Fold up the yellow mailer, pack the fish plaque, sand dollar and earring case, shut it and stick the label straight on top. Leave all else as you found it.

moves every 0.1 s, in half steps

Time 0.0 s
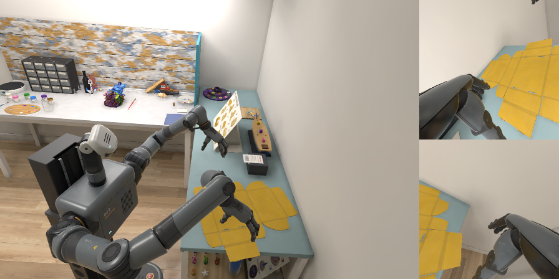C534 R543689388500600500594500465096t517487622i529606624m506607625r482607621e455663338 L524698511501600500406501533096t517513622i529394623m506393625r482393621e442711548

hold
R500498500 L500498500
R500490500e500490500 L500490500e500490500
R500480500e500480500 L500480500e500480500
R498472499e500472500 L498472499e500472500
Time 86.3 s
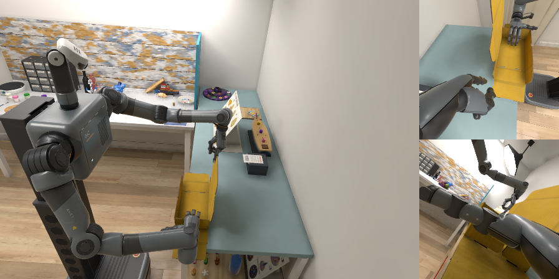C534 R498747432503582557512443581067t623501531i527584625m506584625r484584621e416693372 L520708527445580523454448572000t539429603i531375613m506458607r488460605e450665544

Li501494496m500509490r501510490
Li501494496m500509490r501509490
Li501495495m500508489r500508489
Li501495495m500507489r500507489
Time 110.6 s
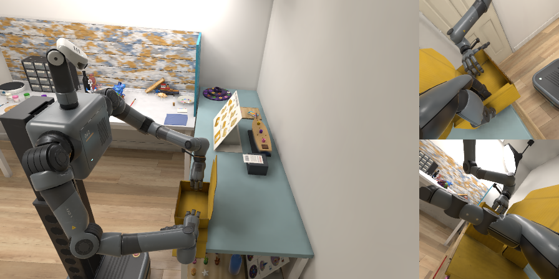C534 R498747432504582557513443581067t623501531i527584625m506585625r484584621e415693372 L502734483501599511504489599006t517463622i525442624m506439623r486441620e429685545

Rm500499500r500497500 L502520491507502501500t502488496r500501500
Rm500498499 Lt501489496
Rm500497499r500499500 L501516493502500501500i500504499m500499500
Rm500495499r500501500
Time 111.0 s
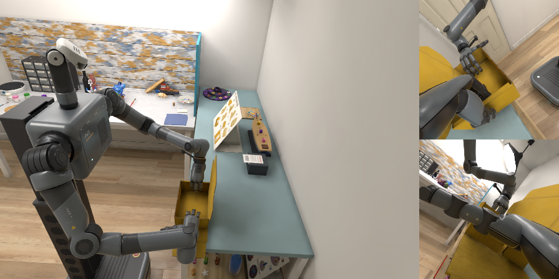C534 R498747432504582557513443581067t623501531i527584625m506585624r484582621e415693372 L502736482501599514504486599008t517464623i524443624m506437623r486441620e430685544

Rm500494500r500503500 Lt501489496i500503499
Li500502500
L502510494t501490497
Rm500498501r500499500 L503502497494500500500t500496499i500501500
Rm500497501 L503490500486500501500t500501500i500500499
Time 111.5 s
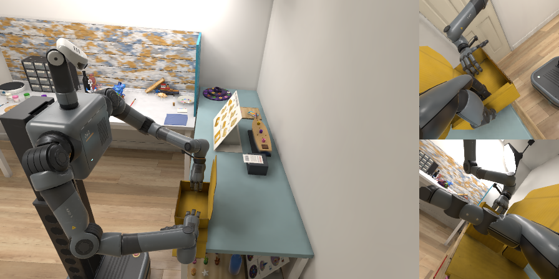C534 R498747432504582557513443581067t623501531i527584625m506585624r484584621e415693372 L502735482501599512504488599009t517465623i524442624m506437623r486441620e429685545

Rm500496501r500498500 L503490500r500499500
Rm500494501 L503494500496500502500m500502500
Rm500492500 Lm500503500
Rm500490499 Lt500497500
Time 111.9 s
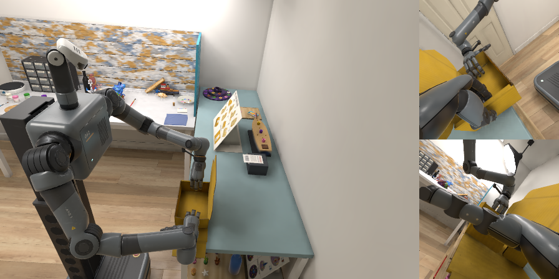C534 R498747431504582557513443581068t623501531i527584625m506586625r484583621e415693372 L501734482500600507504493600010t517467623i525442623m506439623r486441620e429685545

L503500500t501499500i500498501m500499500r500498500
L507466504497500500500t501499499i500497500
L512426508494500500500i500498500r500498500
L514440518492500501500t500500499
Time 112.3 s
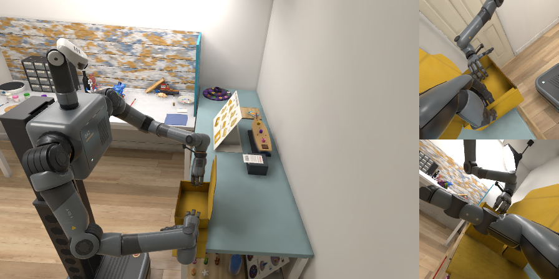C534 R498747432504582557512443581067t623501531i527584625m506585625r484583621e415693372 L502726483500600505504495600011t518466622i525440623m506438623r486439620e429683547

L511484523489500501500t500503500i500497500m500499500r500497500
L508516518t499504501i500496501m500498501r500497500
L506530508t499504501i500496501m500498501r500497501
L504524501m500498501
